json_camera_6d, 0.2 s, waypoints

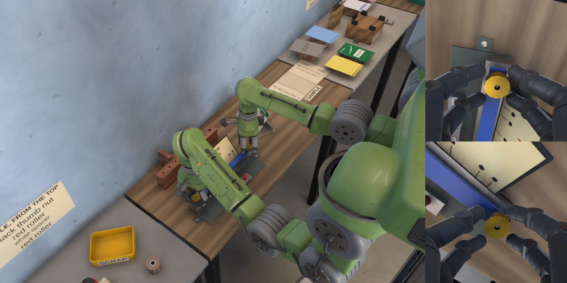R 120 15 1337, 4 67 74, -7 -74 67, 23, tips 18 -19 147, 18 20 147, -18 19 147, -18 -20 147. L -51 176 1204, 4 67 74, -87 -34 36, 23, tips 18 20 147, 18 -19 147, -18 -19 147, -18 20 147. Base. Camera 1078, -5 -67 -74
{"right": {"position": [0.120, 0.015, 1.337], "rotation": [-0.996, 0.083, -0.015, -0.071, -0.739, 0.670], "gripper": 0.023, "thumb": [0.018, -0.019, 0.147], "index": [0.018, 0.020, 0.147], "middle": [-0.018, 0.019, 0.147], "ring": [-0.018, -0.020, 0.147]}, "left": {"position": [-0.051, 0.176, 1.204], "rotation": [-0.495, 0.657, -0.569, -0.868, -0.343, 0.360], "gripper": 0.023, "thumb": [0.018, 0.020, 0.147], "index": [0.018, -0.019, 0.147], "middle": [-0.018, -0.019, 0.147], "ring": [-0.018, 0.020, 0.147]}, "base": [0.000, 0.000, 0.000]}

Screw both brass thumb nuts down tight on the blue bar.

{"right": {"position": [0.119, 0.015, 1.338], "rotation": [-0.517, 0.648, -0.559, -0.855, -0.357, 0.377], "gripper": 0.021, "thumb": [0.018, -0.019, 0.147], "index": [0.018, 0.019, 0.146], "middle": [-0.018, 0.019, 0.147], "ring": [-0.018, -0.018, 0.147]}, "left": {"position": [-0.052, 0.175, 1.205], "rotation": [0.425, 0.658, -0.621, -0.904, 0.344, -0.254], "gripper": 0.021, "thumb": [0.018, 0.018, 0.146], "index": [0.018, -0.020, 0.146], "middle": [-0.018, -0.018, 0.147], "ring": [-0.018, 0.018, 0.146]}, "base": [0.000, 0.000, 0.000]}
